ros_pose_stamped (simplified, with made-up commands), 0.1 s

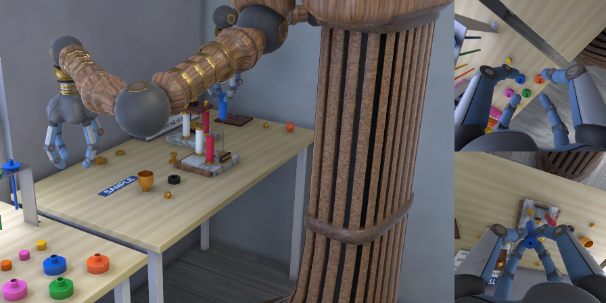R 536 -164 259, 0 0 -100, 39 92 0, 23, tips 0 -21 178, 21 0 178, 0 22 178, -22 0 178. L 446 560 268, 0 0 -100, 0 -100 0, 69, tips 0 45 179, 44 0 179, 0 -44 179, -44 0 179. Base. Camera -777 1442 874, 58 -72 -37, -77 -63 2
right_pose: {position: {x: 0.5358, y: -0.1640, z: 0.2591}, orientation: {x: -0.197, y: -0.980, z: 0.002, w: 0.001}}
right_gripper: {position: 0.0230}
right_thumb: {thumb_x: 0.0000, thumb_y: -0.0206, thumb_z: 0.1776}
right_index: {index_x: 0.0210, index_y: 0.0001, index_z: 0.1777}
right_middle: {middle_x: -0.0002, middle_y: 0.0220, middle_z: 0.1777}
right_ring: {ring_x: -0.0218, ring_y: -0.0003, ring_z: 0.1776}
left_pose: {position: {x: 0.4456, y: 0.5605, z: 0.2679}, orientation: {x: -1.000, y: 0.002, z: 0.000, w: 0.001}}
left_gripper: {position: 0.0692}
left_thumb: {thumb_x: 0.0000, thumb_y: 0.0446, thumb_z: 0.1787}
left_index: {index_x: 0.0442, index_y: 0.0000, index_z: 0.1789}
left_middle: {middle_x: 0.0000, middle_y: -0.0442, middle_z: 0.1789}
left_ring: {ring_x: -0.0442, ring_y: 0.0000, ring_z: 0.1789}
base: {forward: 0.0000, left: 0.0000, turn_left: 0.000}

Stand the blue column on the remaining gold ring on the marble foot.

right_pose: {position: {x: 0.5360, y: -0.1649, z: 0.2556}, orientation: {x: -0.197, y: -0.980, z: 0.002, w: 0.001}}
right_gripper: {position: 0.0081}
right_thumb: {thumb_x: 0.0000, thumb_y: -0.0094, thumb_z: 0.1717}
right_index: {index_x: 0.0037, index_y: -0.0003, index_z: 0.1683}
right_middle: {middle_x: 0.0015, middle_y: 0.0039, middle_z: 0.1677}
right_ring: {ring_x: -0.0058, ring_y: 0.0005, ring_z: 0.1694}
left_pose: {position: {x: 0.4456, y: 0.5605, z: 0.2679}, orientation: {x: -1.000, y: 0.002, z: 0.000, w: 0.002}}
left_gripper: {position: 0.0697}
left_thumb: {thumb_x: 0.0000, thumb_y: 0.0451, thumb_z: 0.1791}
left_index: {index_x: 0.0452, index_y: 0.0000, index_z: 0.1792}
left_middle: {middle_x: 0.0000, middle_y: -0.0453, middle_z: 0.1792}
left_ring: {ring_x: -0.0443, ring_y: 0.0000, ring_z: 0.1792}
